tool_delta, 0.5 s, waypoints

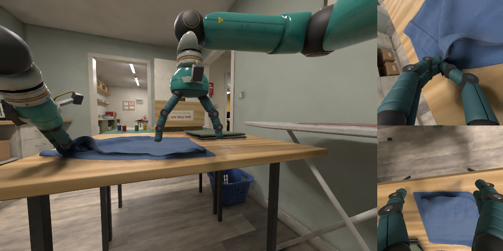R 3 37 295, 0 100 0, -98 0 -22, 126, tips 0 -75 145, 12 73 146, -12 73 147. L -344 70 344, -22 74 63, 81 50 -30, 0, tips 0 6 146, 12 -5 147, -12 -5 148. Base. Camera 110, 0 6 100, 100 0 0

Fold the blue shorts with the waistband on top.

R500500500500500500499i500500500m500500500 L484477500504495513500t500469480i500524486m500526485 B500500500
